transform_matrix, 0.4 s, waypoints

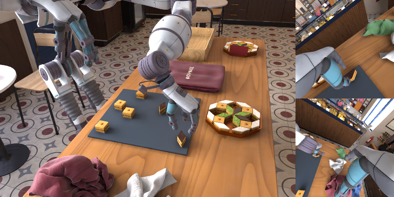R 573 -391 406, 0 0 -100, 100 0 0, 119, tips 21 -14 152, 30 130 154, 6 130 155. L 783 -150 73, 1 0 -100, -97 -24 -1, 21, tips 21 -29 153, 23 -87 155, 9 -55 93. Base. Camera 1122 -764 652, -53 65 -54, 79 61 -5
right matrix: 0.000 1.000 0.000 0.573 1.000 0.000 0.000 -0.391 0.000 0.000 -1.000 0.406; gripper: 0.119; thumb: 0.021 -0.014 0.152; index: 0.030 0.130 0.154; middle: 0.006 0.130 0.155
left matrix: 0.238 -0.971 0.008 0.783 -0.971 -0.238 0.003 -0.150 -0.001 -0.009 -1.000 0.073; gripper: 0.021; thumb: 0.021 -0.029 0.153; index: 0.023 -0.087 0.155; middle: 0.009 -0.055 0.093
base: 0.000 0.000 0.000

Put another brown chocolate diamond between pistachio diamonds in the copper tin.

right matrix: 0.001 1.000 0.000 0.573 1.000 -0.001 0.000 -0.391 0.000 0.000 -1.000 0.406
left matrix: 0.198 -0.980 0.006 0.777 -0.980 -0.198 -0.006 -0.158 0.007 -0.005 -1.000 0.069; index: 0.023 -0.086 0.155
